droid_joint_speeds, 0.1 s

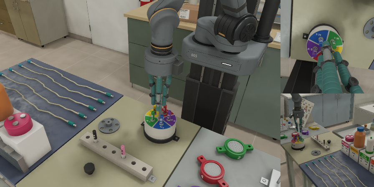R joints -43 73 20 131 -8 33 -96, 412 -33 167, 0 0 -100, 84 -55 0, 26. Torso joints 876. Camera 952 271 657, -66 -47 -59, -57 82 -1

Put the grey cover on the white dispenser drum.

[0.44, -0.10, 0.29, -0.36, -0.03, 0.09, -0.37, 0.66, 0.001]
